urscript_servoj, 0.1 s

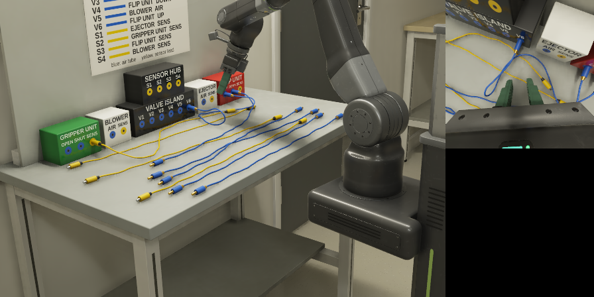R joints 3 37 75 18 51 -48, 655 -39 103, 32 22 -92, 58 -82 0, 26. Torso joints 406. Base. Camera -733 1213 589, 70 -63 -35, -68 -73 -4
servoj([0.0524, 0.6446, 1.3129, 0.3175, 0.8825, -0.8344])
rq_move(194)
set_torso([0.406])
set_base([0.000, 0.000, 0.0000])

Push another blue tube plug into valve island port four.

servoj([-0.0208, 0.6102, 1.3645, 0.3481, 0.8894, -0.9261])
set_base([0.000, 0.000, -0.0001])
